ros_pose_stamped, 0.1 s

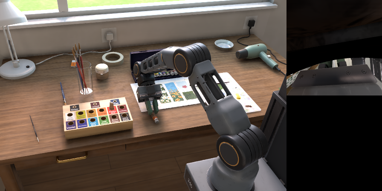R 225 -359 26, 0 85 -52, -100 1 1, 15. Base. Camera 525 496 794, -23 -76 -61, -96 27 3
pose: {position: {x: 0.2252, y: -0.3595, z: 0.0258}, orientation: {x: -0.614, y: 0.621, z: 0.346, w: 0.344}}
gripper: {position: 0.0153}
base: {forward: 0.0000, left: 0.0000, turn_left: 0.000}

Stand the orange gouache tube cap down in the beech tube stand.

pose: {position: {x: 0.2249, y: -0.3591, z: 0.0268}, orientation: {x: -0.615, y: 0.622, z: 0.344, w: 0.341}}
gripper: {position: 0.0000}
